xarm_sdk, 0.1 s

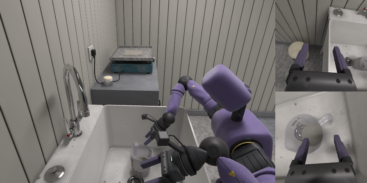R 420 -199 185, 61 1 -79, -8 -99 -7, 55. L 420 261 462, 87 0 -50, 0 -100 0, 55. Camera 417 586 853, 6 -90 -43, -100 -6 -1
right.set_servo_cartesian([419.5, -199.3, 184.5, -174.8, -37.5, -7.8])
right.set_gripper_position(687)
left.set_servo_cartesian([419.8, 261.2, 462.0, 179.7, -60.2, 0.2])
left.set_gripper_position(686)

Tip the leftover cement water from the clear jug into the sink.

right.set_servo_cartesian([423.9, -198.6, 173.7, -174.7, -38.2, -9.4])
right.set_gripper_position(600)
